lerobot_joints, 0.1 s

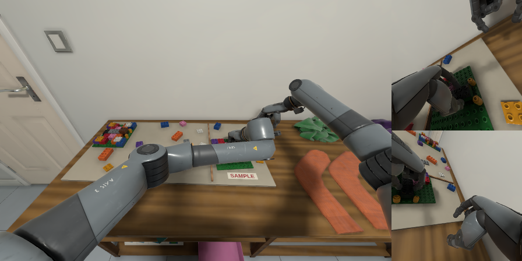R joints 68 56 -48 56 102 -71 -42, 721 -321 102, 0 0 -100, 63 78 0, 27, tips 17 17 123, 26 76 125, 6 44 75, -13 40 66. L joints 78 2 -72 67 37 -93 99, 606 -167 44, 1 -1 -100, -94 -35 -1, 12, tips 16 -28 123, 25 -68 124, 6 -45 64, -14 -42 57. Torso joints 537. Base. Head 3 38. Camera 135 5 506, 79 4 -61, 5 -100 0
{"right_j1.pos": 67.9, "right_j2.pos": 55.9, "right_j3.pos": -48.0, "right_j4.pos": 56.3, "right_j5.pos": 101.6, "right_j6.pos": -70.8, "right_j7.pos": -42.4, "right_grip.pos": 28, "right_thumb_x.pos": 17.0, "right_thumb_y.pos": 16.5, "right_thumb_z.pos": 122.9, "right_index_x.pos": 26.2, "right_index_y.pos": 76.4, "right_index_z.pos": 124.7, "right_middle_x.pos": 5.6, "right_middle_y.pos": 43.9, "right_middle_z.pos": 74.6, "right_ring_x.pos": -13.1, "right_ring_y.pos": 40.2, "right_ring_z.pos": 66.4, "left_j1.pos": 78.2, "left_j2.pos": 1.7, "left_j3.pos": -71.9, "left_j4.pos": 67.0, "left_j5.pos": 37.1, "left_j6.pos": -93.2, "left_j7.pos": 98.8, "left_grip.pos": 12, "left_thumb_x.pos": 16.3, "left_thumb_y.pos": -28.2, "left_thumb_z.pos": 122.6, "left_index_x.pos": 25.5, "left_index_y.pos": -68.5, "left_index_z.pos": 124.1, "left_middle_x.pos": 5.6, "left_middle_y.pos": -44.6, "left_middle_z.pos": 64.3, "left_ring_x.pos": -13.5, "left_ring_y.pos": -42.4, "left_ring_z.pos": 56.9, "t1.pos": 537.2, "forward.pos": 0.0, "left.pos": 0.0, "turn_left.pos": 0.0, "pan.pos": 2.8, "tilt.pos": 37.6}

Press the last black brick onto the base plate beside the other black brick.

{"right_j1.pos": 68.2, "right_j2.pos": 55.3, "right_j3.pos": -48.0, "right_j4.pos": 55.1, "right_j5.pos": 101.5, "right_j6.pos": -71.0, "right_j7.pos": -42.9, "right_grip.pos": 28, "right_thumb_x.pos": 16.6, "right_thumb_y.pos": 16.8, "right_thumb_z.pos": 122.9, "right_index_x.pos": 26.3, "right_index_y.pos": 75.9, "right_index_z.pos": 124.7, "right_middle_x.pos": 5.6, "right_middle_y.pos": 43.3, "right_middle_z.pos": 74.1, "right_ring_x.pos": -13.2, "right_ring_y.pos": 40.3, "right_ring_z.pos": 66.3, "left_j1.pos": 77.3, "left_j2.pos": 1.1, "left_j3.pos": -72.9, "left_j4.pos": 65.8, "left_j5.pos": 37.0, "left_j6.pos": -92.1, "left_j7.pos": 98.8, "left_grip.pos": 0, "left_thumb_x.pos": 21.8, "left_thumb_y.pos": -55.2, "left_thumb_z.pos": 112.3, "left_index_x.pos": 23.5, "left_index_y.pos": -39.4, "left_index_z.pos": 113.1, "left_middle_x.pos": 5.6, "left_middle_y.pos": -44.2, "left_middle_z.pos": 64.0, "left_ring_x.pos": -13.5, "left_ring_y.pos": -42.4, "left_ring_z.pos": 56.2, "t1.pos": 536.5, "forward.pos": 0.0, "left.pos": 0.0, "turn_left.pos": 0.0, "pan.pos": 2.8, "tilt.pos": 37.6}
